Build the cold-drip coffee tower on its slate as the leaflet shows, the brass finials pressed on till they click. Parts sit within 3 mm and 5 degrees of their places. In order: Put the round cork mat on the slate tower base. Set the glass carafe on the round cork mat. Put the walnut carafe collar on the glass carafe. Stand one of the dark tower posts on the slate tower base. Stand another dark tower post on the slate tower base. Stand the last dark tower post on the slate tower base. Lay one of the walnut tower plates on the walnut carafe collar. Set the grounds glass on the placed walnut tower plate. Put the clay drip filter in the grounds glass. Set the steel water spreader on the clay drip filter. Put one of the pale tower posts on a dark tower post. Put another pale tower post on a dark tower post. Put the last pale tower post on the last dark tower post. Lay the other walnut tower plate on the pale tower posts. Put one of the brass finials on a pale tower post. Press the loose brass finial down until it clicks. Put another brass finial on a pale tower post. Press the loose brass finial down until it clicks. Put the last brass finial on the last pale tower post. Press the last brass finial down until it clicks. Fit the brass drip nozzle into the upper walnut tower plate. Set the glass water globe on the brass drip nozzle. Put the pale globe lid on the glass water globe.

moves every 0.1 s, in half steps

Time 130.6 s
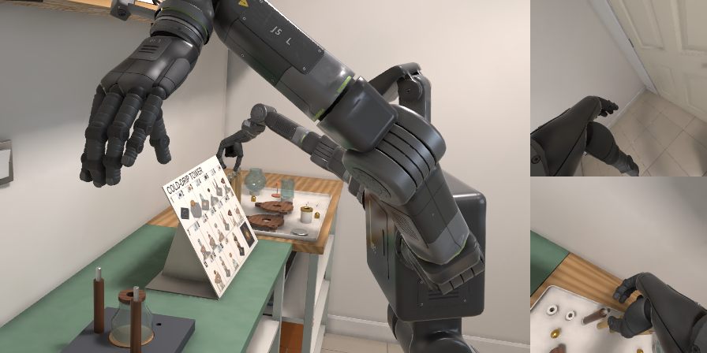C513 R475599715496600501408496538031t514524625i523570626m506570625r490540566l478539559e554572655 L465529396500600500544500590096t515512623i521394624m504394625r487393622l472396602e541526414

hold
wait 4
R501504498
R501516496
R501528496
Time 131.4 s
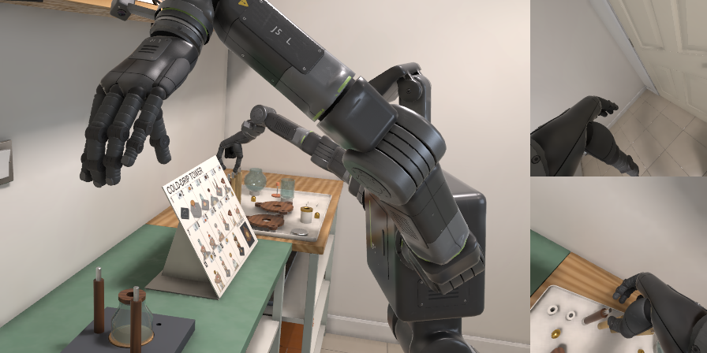C513 R475601714496600501408496538031t514524625i523570626m506570625r490540566l478539559e554572655 L465529396500600500544500590096t515512623i521394624m504394625r487393622l472396602e541526414

R503536497500502500500
R503538497
R501536498
R501528498
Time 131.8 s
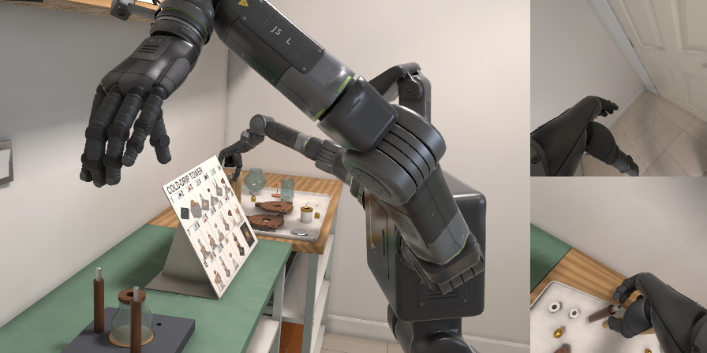C513 R474609714497600501408496539031t514524625i523570626m506570625r490540566l478539559e557575656 L466529396500600500544500590096t515512623i521394624m504394625r487393622l472396602e541526414

R503520499t501505500i500496500m500498500
R503512497t501507500i500494500m500495500
R503506499t500507500i500494500
Rt500506500i500494500m500495500
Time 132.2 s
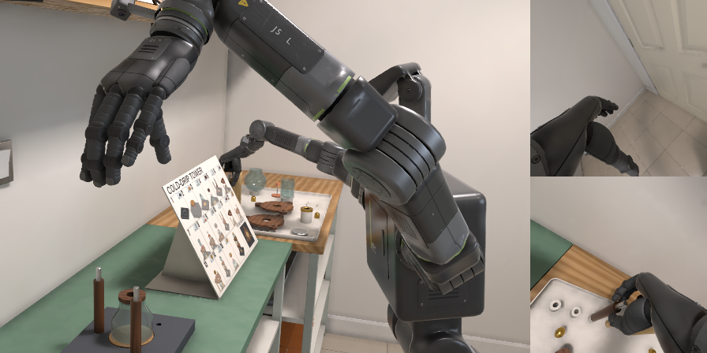C513 R475613714497600501408496539020t515530625i524564626m506566625r490540566l478539559e558575656 L465529396500600500544500590096t515512623i521394624m504394625r487393622l472396602e541526414

Rt500505500i500494500m500495500
Rt500501499m500495500
Rt500500499i500499499m500495500
Rm500495500
